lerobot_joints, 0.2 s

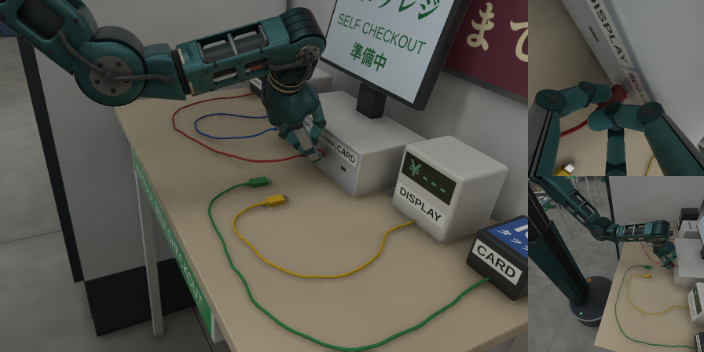R joints 23 37 68 32 -103 45, 626 -161 52, 49 -14 -86, 28 -91 31, 18, tips 0 -15 150, -18 -11 129, -14 8 150. Torso joints 702. Base. Camera 97 -677 426, 53 67 -51, 80 -60 5
{"j1.pos": 22.9, "j2.pos": 37.1, "j3.pos": 68.0, "j4.pos": 31.7, "j5.pos": -103.4, "j6.pos": 45.0, "grip.pos": 12, "thumb_x.pos": 0.0, "thumb_y.pos": -14.5, "thumb_z.pos": 150.1, "index_x.pos": -18.4, "index_y.pos": -10.6, "index_z.pos": 129.0, "middle_x.pos": -14.5, "middle_y.pos": 8.4, "middle_z.pos": 150.3, "t1.pos": 702.4, "forward.pos": 0.0, "left.pos": 0.0, "turn_left.pos": 0.0}

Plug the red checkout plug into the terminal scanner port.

{"j1.pos": 22.9, "j2.pos": 38.8, "j3.pos": 63.8, "j4.pos": 31.9, "j5.pos": -100.2, "j6.pos": 43.1, "grip.pos": 21, "thumb_x.pos": 0.0, "thumb_y.pos": 17.8, "thumb_z.pos": 127.1, "index_x.pos": -18.7, "index_y.pos": -10.5, "index_z.pos": 128.1, "middle_x.pos": 26.5, "middle_y.pos": -15.7, "middle_z.pos": 110.5, "t1.pos": 702.3, "forward.pos": -0.1, "left.pos": 0.0, "turn_left.pos": 0.0}
